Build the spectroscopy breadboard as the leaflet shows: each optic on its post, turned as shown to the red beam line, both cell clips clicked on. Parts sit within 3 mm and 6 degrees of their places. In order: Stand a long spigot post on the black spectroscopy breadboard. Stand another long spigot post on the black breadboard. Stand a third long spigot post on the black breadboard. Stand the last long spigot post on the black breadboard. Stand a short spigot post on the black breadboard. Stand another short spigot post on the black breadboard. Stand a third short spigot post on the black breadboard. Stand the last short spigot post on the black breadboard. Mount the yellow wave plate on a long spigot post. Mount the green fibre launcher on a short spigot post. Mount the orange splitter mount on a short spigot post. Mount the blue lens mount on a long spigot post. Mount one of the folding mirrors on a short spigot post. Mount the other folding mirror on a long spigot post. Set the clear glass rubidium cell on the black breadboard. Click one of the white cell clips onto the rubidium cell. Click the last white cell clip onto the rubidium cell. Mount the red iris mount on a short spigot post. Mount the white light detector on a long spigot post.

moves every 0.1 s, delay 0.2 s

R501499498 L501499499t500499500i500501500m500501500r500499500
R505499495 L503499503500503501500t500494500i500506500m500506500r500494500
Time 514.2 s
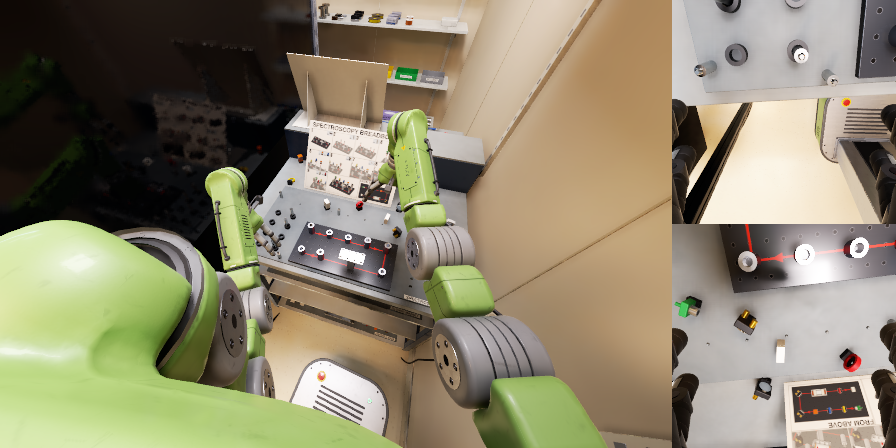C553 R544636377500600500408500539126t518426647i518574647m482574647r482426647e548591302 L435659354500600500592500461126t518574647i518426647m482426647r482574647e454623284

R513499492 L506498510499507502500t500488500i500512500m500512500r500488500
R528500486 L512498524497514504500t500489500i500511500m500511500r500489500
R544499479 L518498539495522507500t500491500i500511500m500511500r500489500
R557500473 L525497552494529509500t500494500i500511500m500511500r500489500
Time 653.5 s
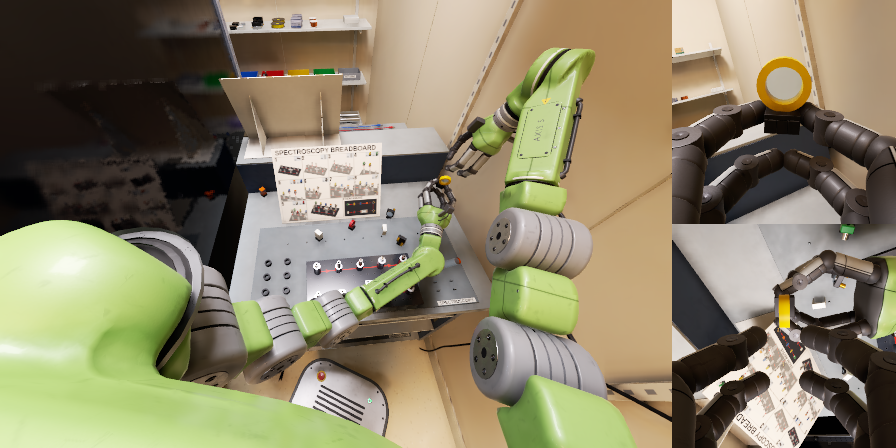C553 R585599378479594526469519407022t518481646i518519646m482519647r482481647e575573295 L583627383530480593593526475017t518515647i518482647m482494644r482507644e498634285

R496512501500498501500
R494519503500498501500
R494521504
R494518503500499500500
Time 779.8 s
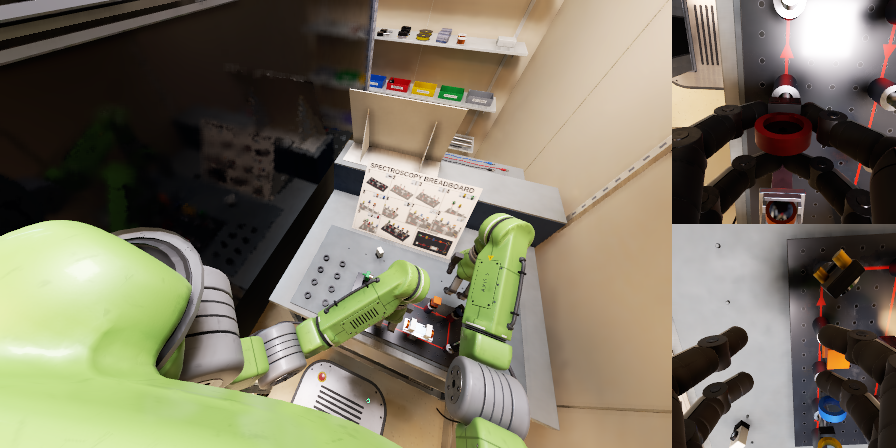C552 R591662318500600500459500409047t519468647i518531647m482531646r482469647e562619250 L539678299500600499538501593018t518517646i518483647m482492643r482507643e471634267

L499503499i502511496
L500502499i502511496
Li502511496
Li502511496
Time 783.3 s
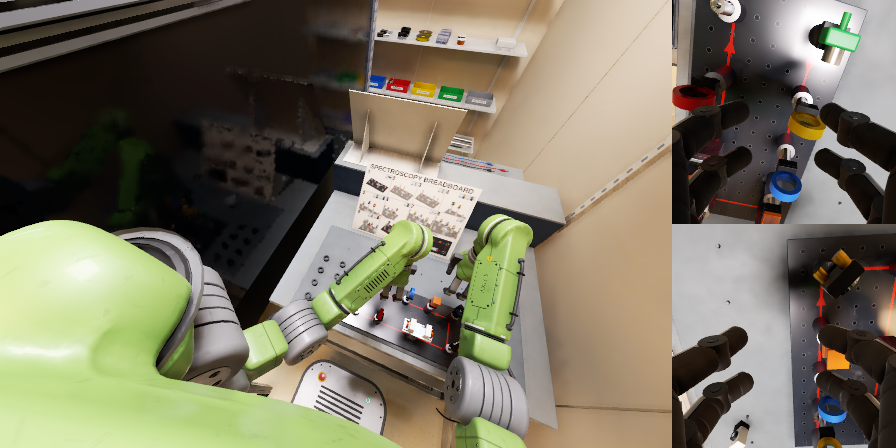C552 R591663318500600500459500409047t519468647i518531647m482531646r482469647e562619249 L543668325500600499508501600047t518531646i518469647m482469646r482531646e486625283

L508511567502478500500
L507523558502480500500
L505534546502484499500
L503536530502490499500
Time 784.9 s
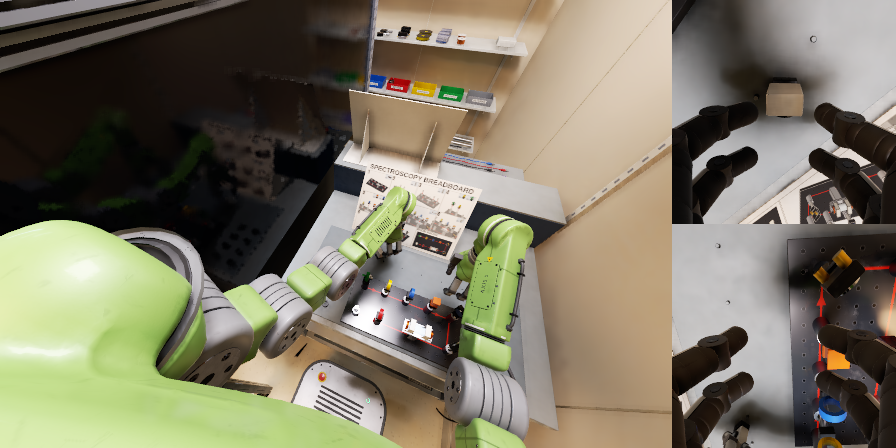C553 R591663318500600500459500409047t519468647i518531647m482531646r482469647e562619249 L549688365500600500465500594036t518528646i518475646m482474646r482526646e498621306

L500506499t500504501
hold
L499499499
hold
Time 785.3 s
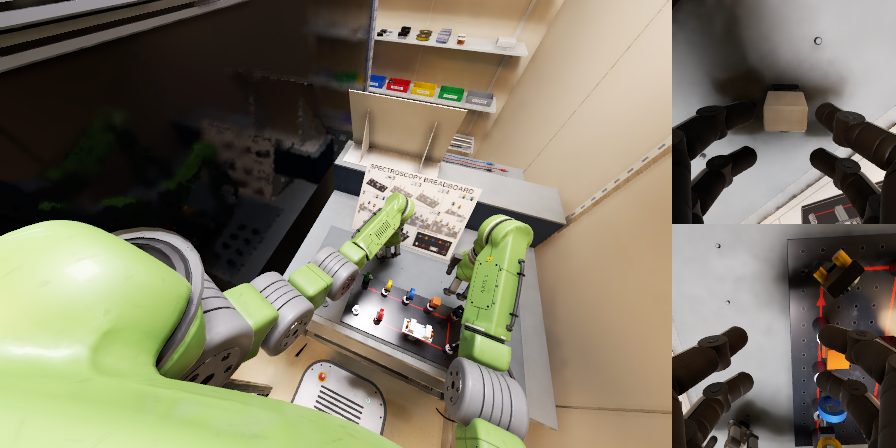C553 R591663318500600500459500409047t519468647i518531647m482531646r482469647e562619249 L549693365500600500465500594042t518529647i518471646m482471647r482529647e499622306

hold
L499499500
Lt500497500i500503500m500503500r500497500
Lt500491500i500509500m500509500r500491500
Lt500488500i500512500m500512500r500488500
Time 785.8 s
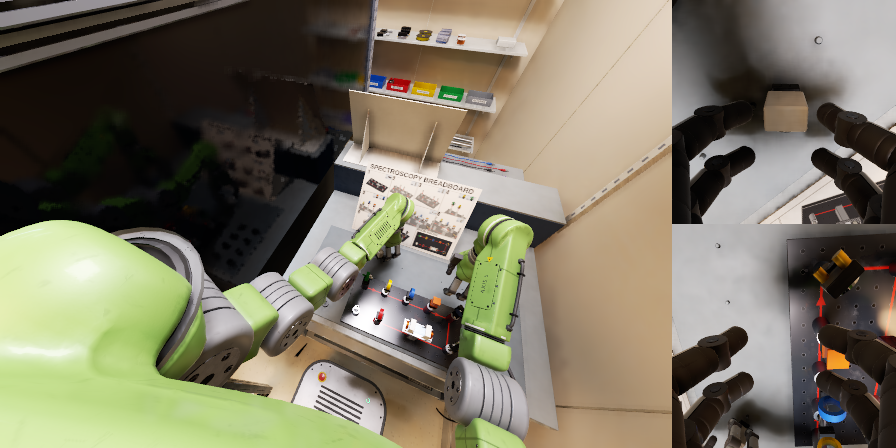C553 R591663318500600500459500409047t519468647i518531647m482531646r482469647e562619249 L549693365500600500465500594043t518530646i518471647m482471647r482529647e499622306

Lt500488500i500512500m500512500r500488500
Lt500497499i500505499m500505499r500495499
Lt500491496i500515494m500513495r500488495
Lt500483492i500526488m500521489r500479489
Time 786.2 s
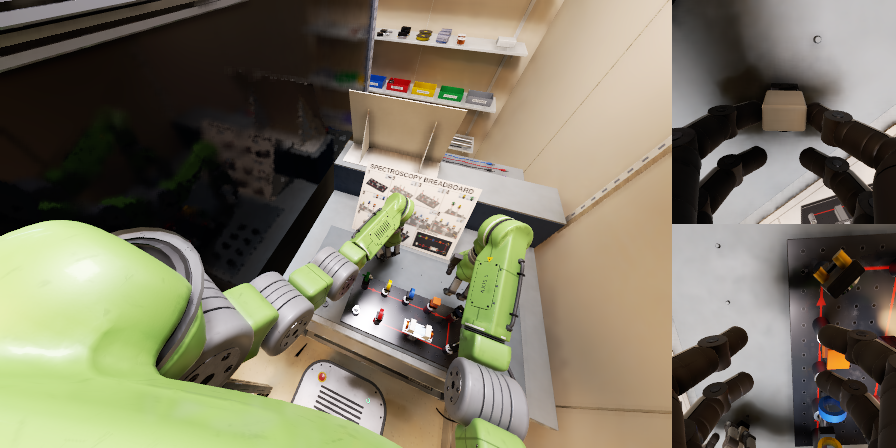C553 R591663318500600500459500409047t519468647i518531647m482531646r482469647e562619249 L549693365500600500465500594024t518520647i518479648m482483647r482517647e499622306

Lt500480491i500528486m500522488r500478488
Lt500478491i500530486m500516492r500483492
Lr500485493
hold
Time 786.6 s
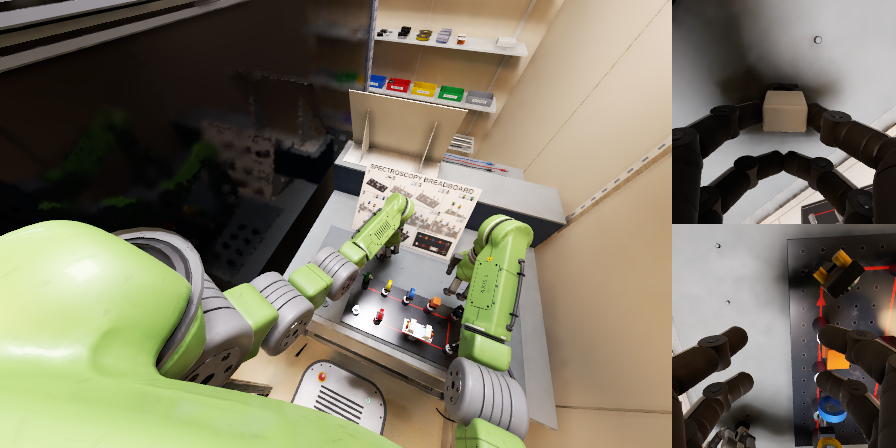C553 R591663318500600500459500409047t519468647i518531647m482531646r482469647e562619249 L549693365500600500465500594022t518519646i518481646m482495642r482505642e499622306

hold
L499492499
L499482498
L497467493500502500500
L493455485500505501500
L486446471500510501500
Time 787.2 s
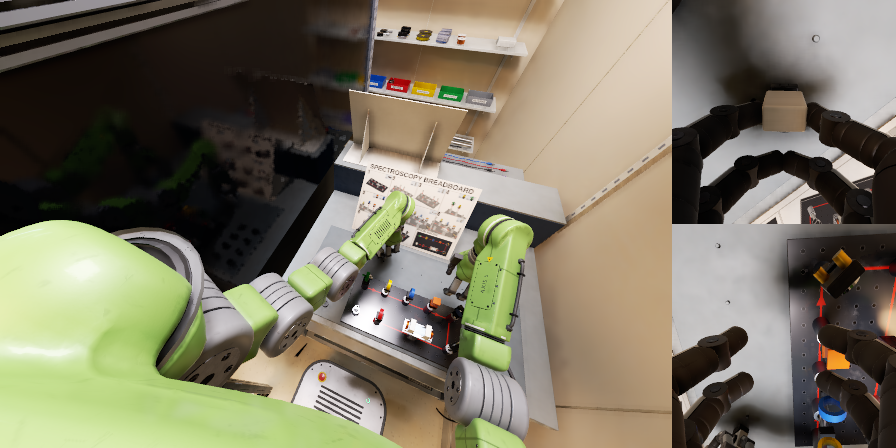C553 R591663318500600500459500409047t519468647i518531647m482531646r482469647e562619249 L549688364500600500465500594022t518519646i518481646m482495642r482505642e498622305

L480446456499515501500
L476458444499520501500
L474473439499522501500
L472487436499523502500
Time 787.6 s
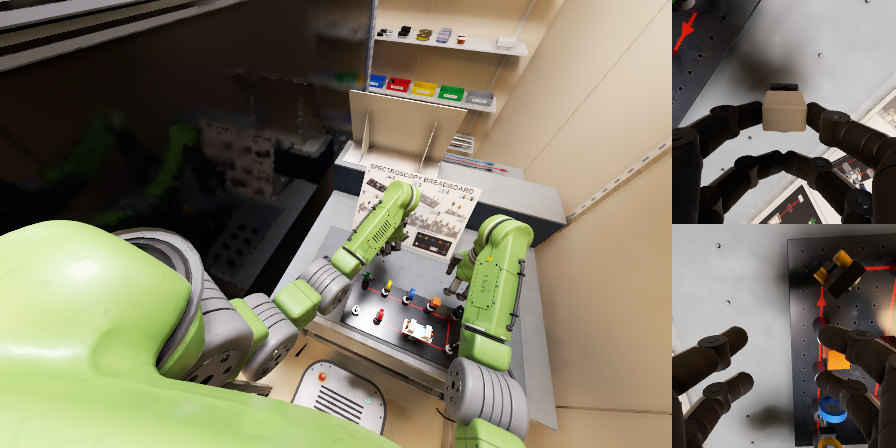C553 R591663318499600500459500409047t519468647i518531647m482531646r482469647e562619249 L543667351501600502481499598022t518519646i518481646m482495642r482505642e490624293

L471496436499523502500
L471501438498523502500
L473503440498522502500
L477511450499519502500
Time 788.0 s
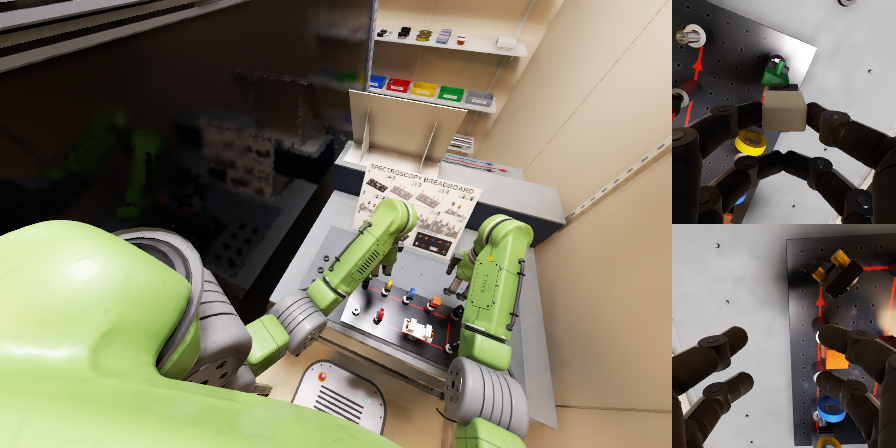C552 R591663318499600500459500409047t519468647i518531647m482531646r482469647e562619250 L532662326501600502514498599022t518519646i518481646m482495642r482505642e474625274

L482521462499514502500
L489524477499509501500
L495519489
L498511496
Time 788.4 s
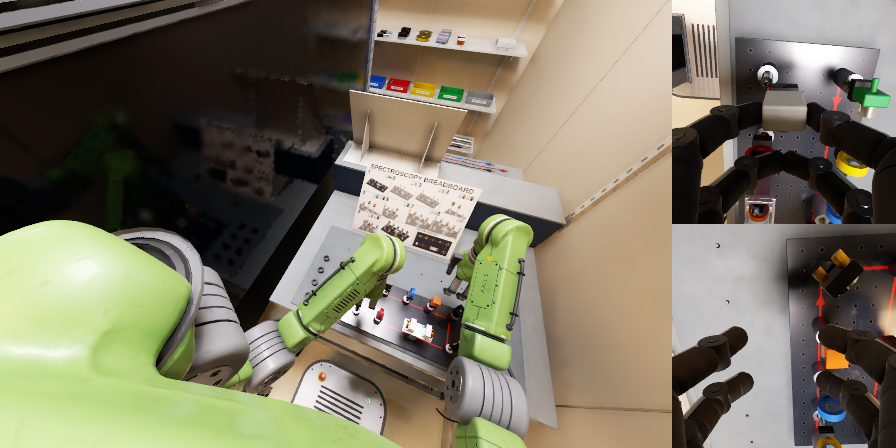C552 R591663318500600500459500409047t519468647i518531647m482531646r482469647e562619250 L523667307500600502537498593022t518519646i518481646m482495642r482505642e463629264

hold
L499500499499500500500
hold
hold
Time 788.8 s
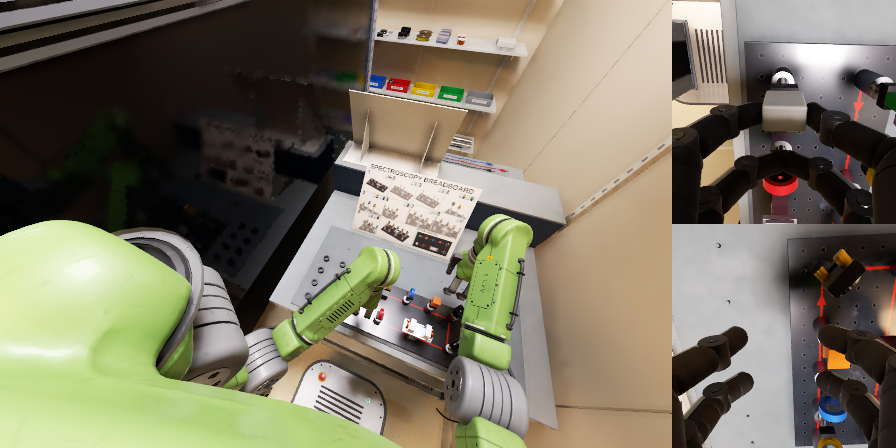C553 R591663318500600500459500409047t519468647i518531647m482531646r482469647e562619249 L523671306500600501539499592022t518519646i518481646m482495642r482505642e462631263

hold
L499501499500501500500
L499503499
L499504499500501500500
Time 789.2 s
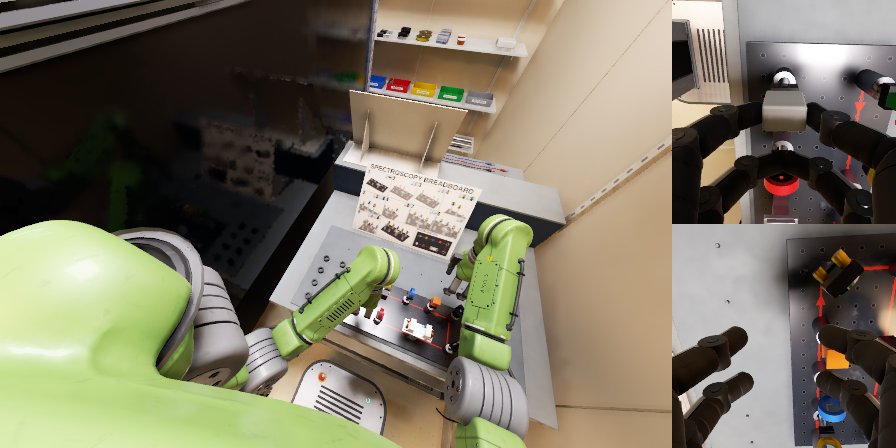C552 R591663318500600500459500409047t519468647i518531647m482531646r482469647e562619250 L523671306500600501539500592022t518519646i518481646m482495642r482505642e462631263

L500504499
L500503499
L499503499
L499504499
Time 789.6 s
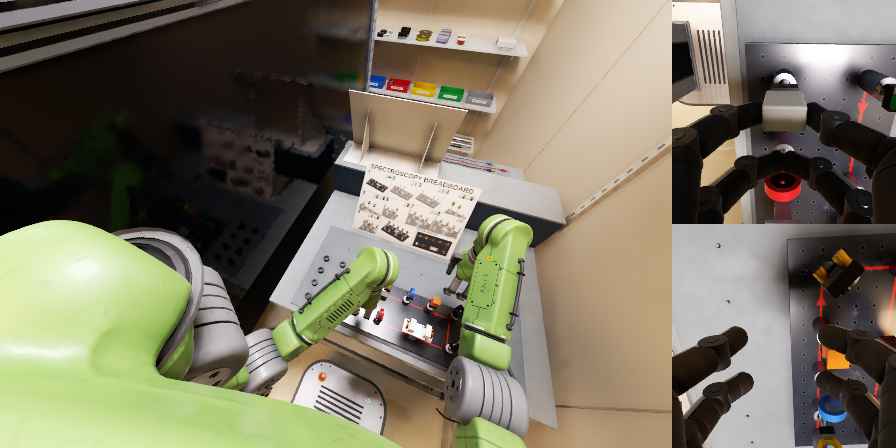C552 R591663318500600500459500409047t519468647i518531647m482531646r482469647e562619250 L523673306499600500540500592022t518519646i518481646m482495642r482505642e462632263

L499504499
hold
hold
hold
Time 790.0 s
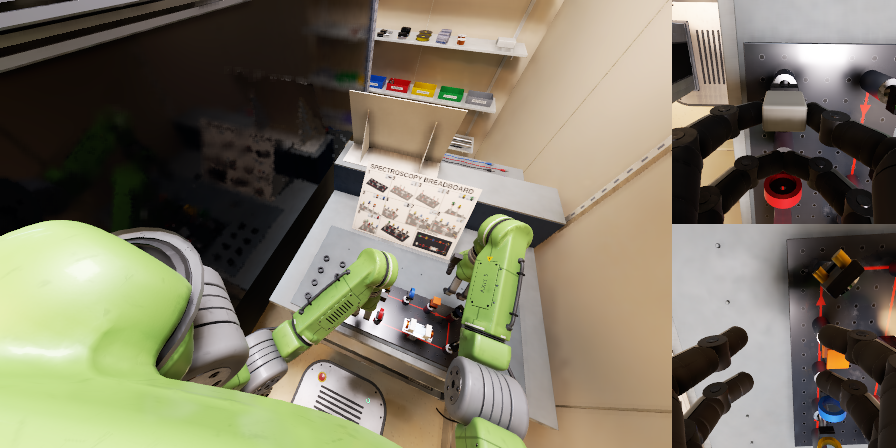C552 R591663318500600500459500409047t519468647i518531647m482531646r482469647e562619250 L522675306499600500540500592022t518519646i518481646m482495642r482505642e461632263

Lt500489496i500516494m500508496r500492496
Lt500501500i500501500m500501500r500499500
Li500499500m500499500r500501500
Lt500501500i500499500m500499500r500501500
Lt500501500i500498500m500498500r500502500
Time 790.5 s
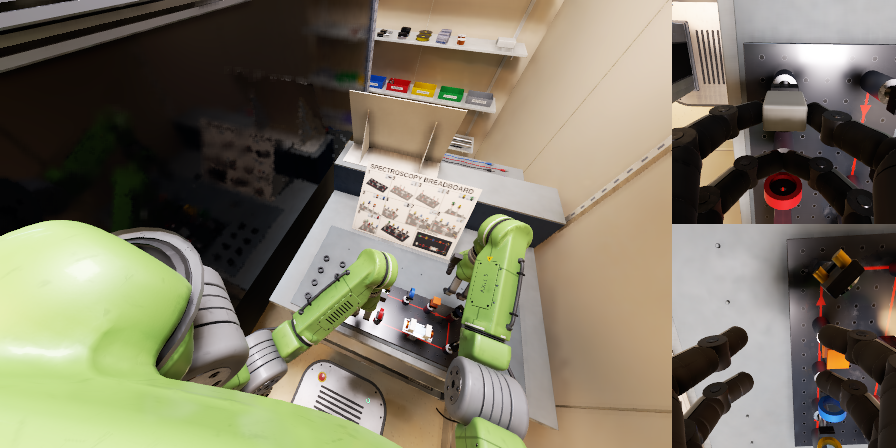C552 R591663318500600500459500409047t519468647i518531647m482531646r482469647e562619250 L522675306500600501540500592026t518521647i518479647m482493642r482507642e461632263

Lt500502500i500498500m500498500r500502500
Lt500509500i500491500m500486502r500514502
Lt500509500m500482503r500518503
Lt500505500i500495500m500483503r500517503
hold
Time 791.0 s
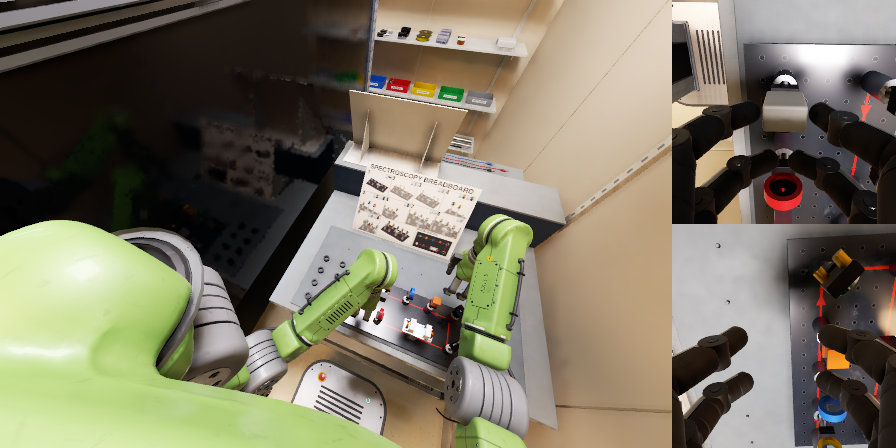C552 R591663318500600500459500409047t519468647i518531647m482531646r482469647e562619250 L522675305499600501540500592040t518528647i518472647m482482644r482518644e461632263

Lm500495501r500505501
Lm500497501r500503501
hold
hold
hold
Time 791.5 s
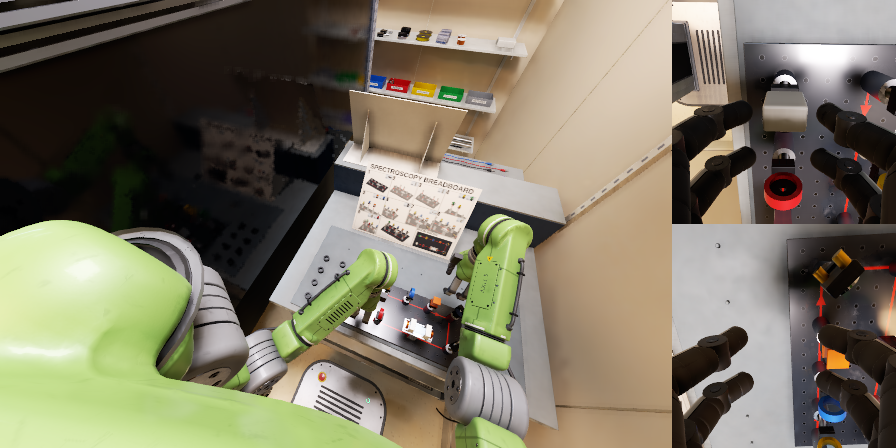C552 R591663318500600500459500409047t519468647i518531647m482531646r482469647e562619250 L522675305500600501540500592043t518529647i518471647m482471647r482529646e461632263

L500499499
L500493499
L499483500
L497475505
L495471515
L490477530
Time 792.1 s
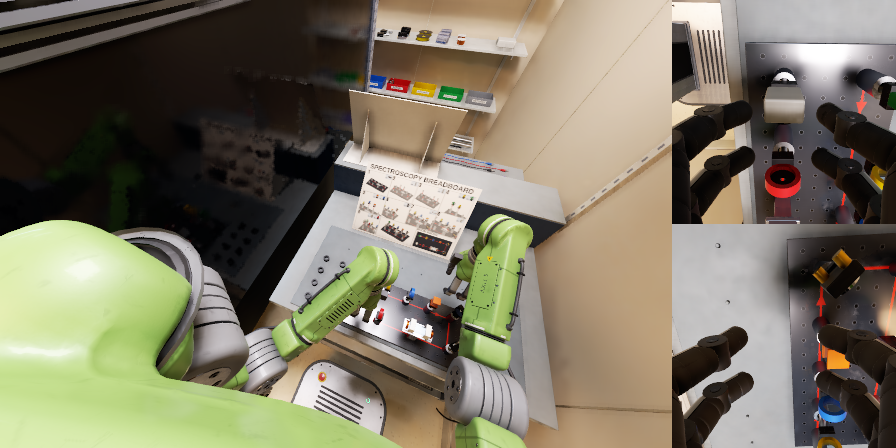C552 R591663318500600500459500409047t519468647i518531647m482531646r482469647e562619250 L522669306500600501540499592043t518529647i518471647m482471647r482529647e462629264

L485487546
L482496557
L480499562
L479500563
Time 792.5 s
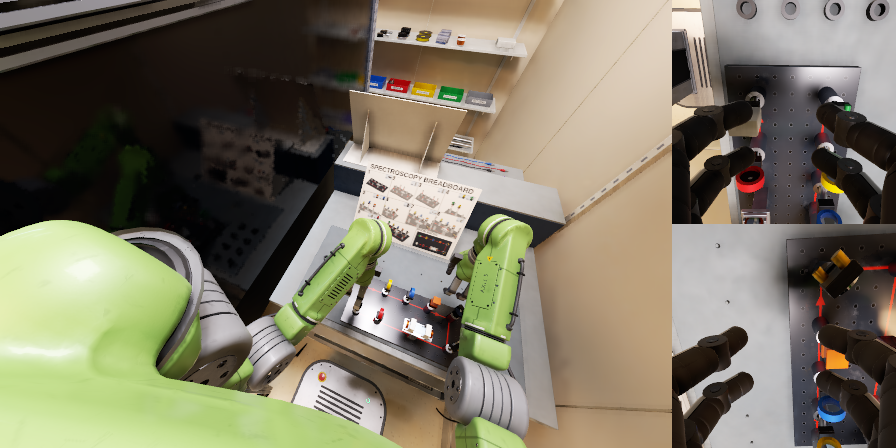C552 R591663318500600500459500409047t519468647i518531647m482531646r482469647e562619250 L517663324500600500540500592043t518529647i518471647m482471647r482529647e467624270

L481499558501500500500
L484499547
L489499532
L493499517
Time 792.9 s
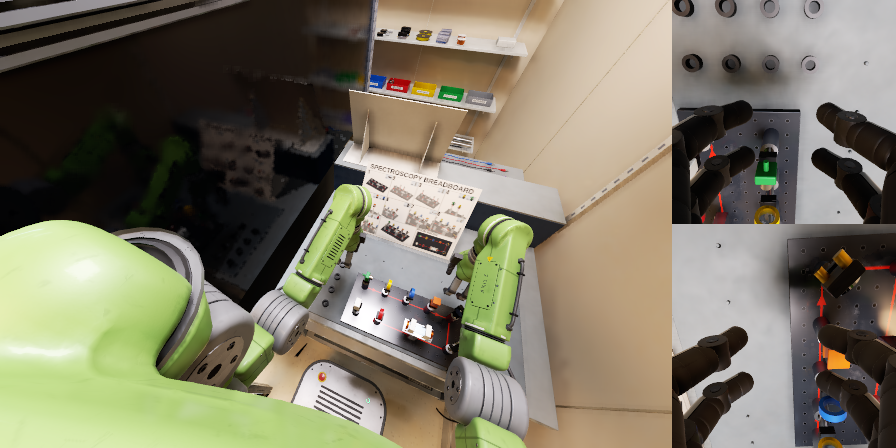C553 R591663318500600500459500409047t519468647i518531647m482531646r482469647e562619249 L509663347500600499540501592043t518529647i518471647m482471647r482529647e472621283

L497499506
Le500490500
Le500489499
Le500492500
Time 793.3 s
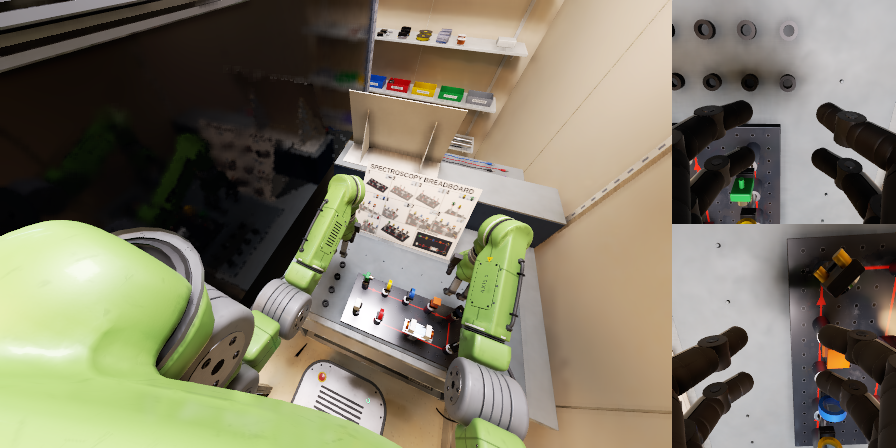C553 R591663318500600500459500409047t519468647i518531647m482531646r482469647e562619249 L508663352500600500540500592043t518529647i518471647m482471647r482529647e473620286

Re501501501 Le500495500
hold
L500499499
hold
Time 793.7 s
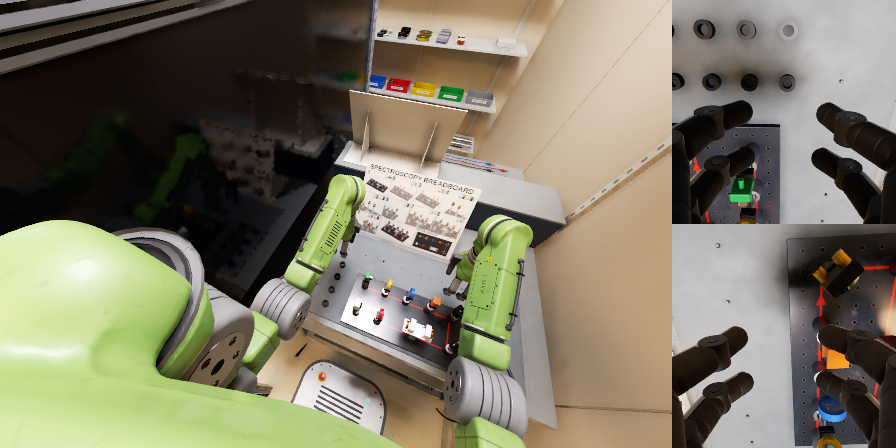C553 R591663318500600500459500409047t519468647i518531647m482531646r482469647e562620249 L508663353500600500540500592043t518529647i518471647m482471647r482529647e473619286

hold
hold
hold
hold
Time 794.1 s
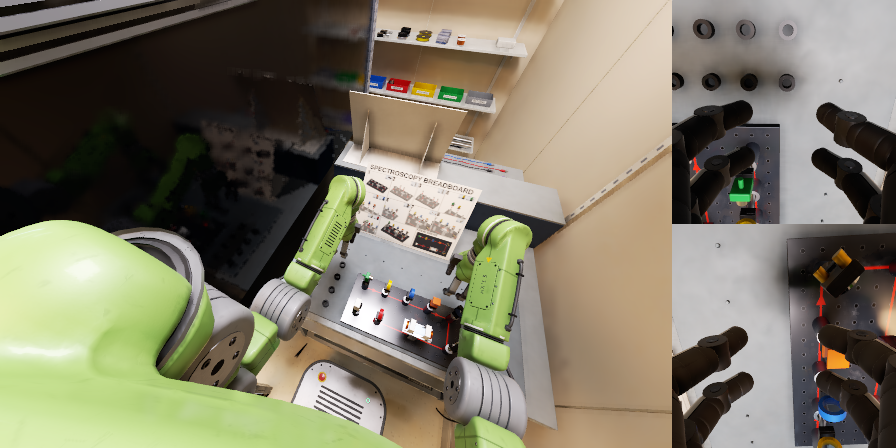C552 R591663318500600500459500409047t519468647i518531647m482531646r482469647e562620249 L508663352500600500540500592043t518529647i518471647m482471647r482529647e473619286

hold
hold
hold
hold
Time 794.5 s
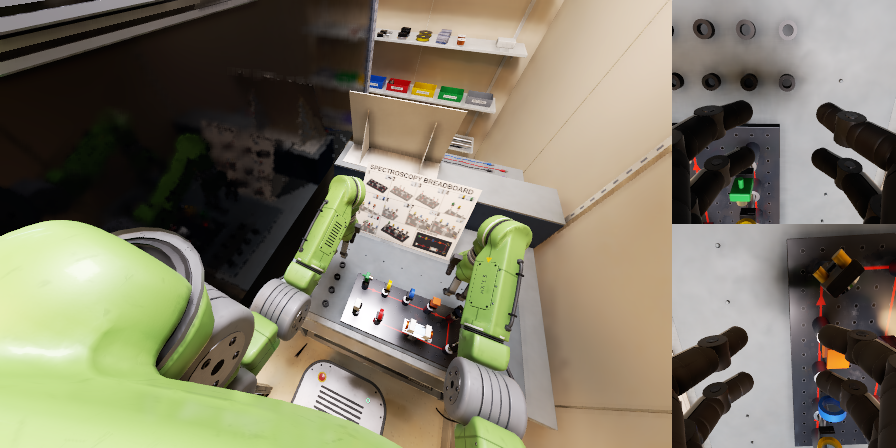C553 R591663318500600500459500409047t519468647i518531647m482531646r482469647e562620249 L508663352500600500540500592043t518529647i518471647m482471647r482529647e473619286

done
